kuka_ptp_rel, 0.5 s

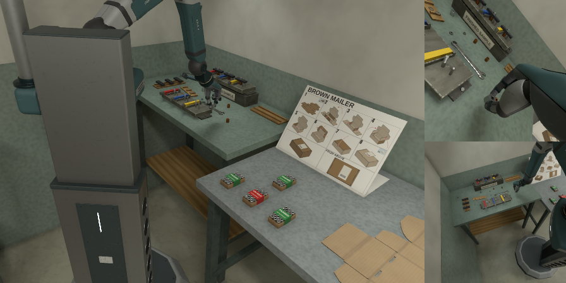R joints 42 52 117 -25 -2, 447 -335 937, -1 -2 -100, 76 -65 0, 4, tips 15 33 124, 16 61 125, 7 44 67. Torso joints 820. Base. Camera -932 -358 1536, 87 1 -50, 4 -100 4

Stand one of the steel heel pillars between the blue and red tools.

PTP_REL {A1 -11.44, A2 0.37, A3 -4.51, A4 3.60, A5 -0.39}
GRIP(0.0)
SET_middle({middle_x 0.1, middle_y 1.1, middle_z -3.1})
